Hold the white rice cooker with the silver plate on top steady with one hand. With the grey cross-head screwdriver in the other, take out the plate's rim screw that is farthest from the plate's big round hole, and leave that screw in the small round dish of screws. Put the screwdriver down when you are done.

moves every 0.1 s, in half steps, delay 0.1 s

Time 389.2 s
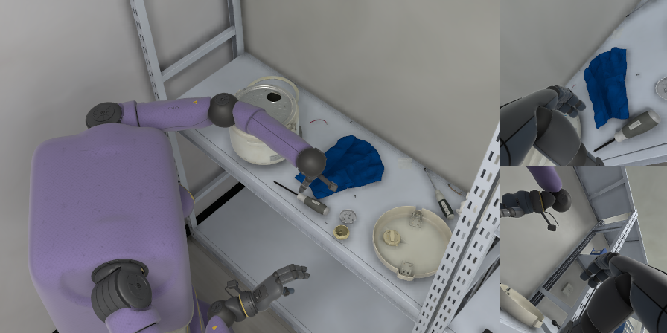C551 R510829420587542525540409512068t517498606i526582606m507582606e452814333 L523818499471596504461492408083t517510604i526409606m507409606e467774523

L437428578486456501500e463416583
L431440594486454501500e452432598
L427450603488454501500e440436599
L425452603488456501500e428430590
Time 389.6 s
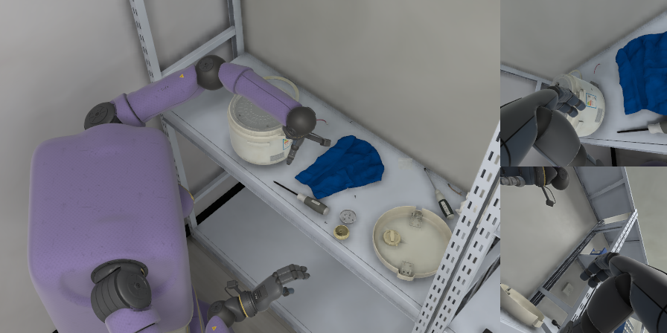C551 R510829420587542525540409512068t517498606i526582606m507582606e452814333 L508801516474595483497482402083t517511604i526408607m507408607e455751546

L424460601488456501500e420432578
L426466601488456501500e420454576
L428476600488460501500e421484581
L431490597490462500500
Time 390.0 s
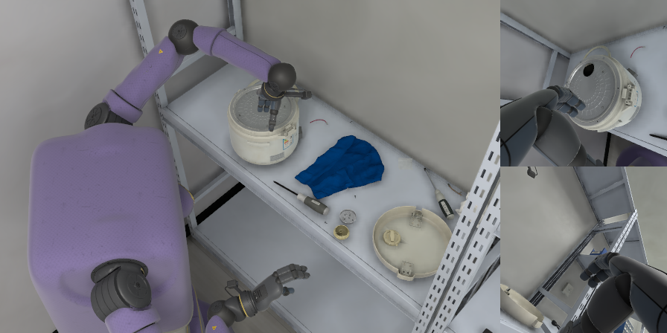C551 R510828420587542525540409512068t517498606i526582606m507582606e452814333 L495793534481593469524474407083t517511604i526408607m507408607e441741559

L433500595490464500500
L434504591492466500500
L435508588492468500500
L440512583492470500500
